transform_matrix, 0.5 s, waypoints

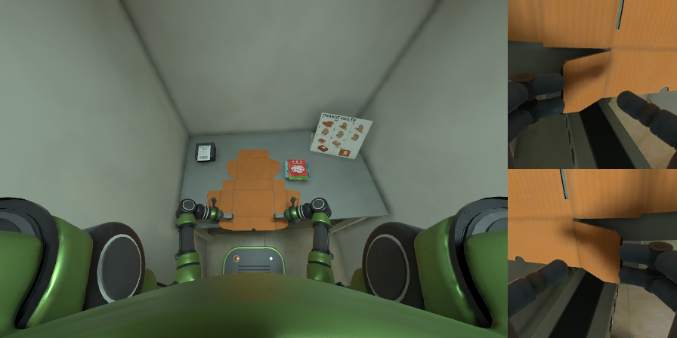R 314 -155 832, 0 30 -95, 0 -95 -30, 43, tips 0 -30 130, 12 30 130, -12 30 130. L 312 157 833, 1 -30 -95, 1 -95 30, 45, tips 0 30 129, 12 -31 131, -12 -32 131. Base. Head 0 60. Camera 97 0 1744, 50 0 -87, 0 -100 0
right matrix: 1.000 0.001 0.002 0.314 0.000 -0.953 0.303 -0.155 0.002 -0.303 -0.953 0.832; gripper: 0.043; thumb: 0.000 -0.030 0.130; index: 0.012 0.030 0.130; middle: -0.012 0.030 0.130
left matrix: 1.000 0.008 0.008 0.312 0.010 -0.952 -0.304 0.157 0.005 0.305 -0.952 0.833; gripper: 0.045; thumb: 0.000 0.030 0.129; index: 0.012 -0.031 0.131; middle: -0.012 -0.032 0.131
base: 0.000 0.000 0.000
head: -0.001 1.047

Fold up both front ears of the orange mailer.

right matrix: 1.000 0.006 -0.001 0.313 0.006 -0.869 0.496 -0.093 0.003 -0.496 -0.869 0.853; gripper: 0.037; thumb: 0.000 -0.031 0.130; index: 0.012 0.025 0.129; middle: -0.012 0.025 0.130
left matrix: 1.000 0.006 0.000 0.310 0.005 -0.867 -0.499 0.093 -0.003 0.499 -0.867 0.853; gripper: 0.037; thumb: 0.000 0.031 0.130; index: 0.012 -0.025 0.130; middle: -0.012 -0.024 0.130
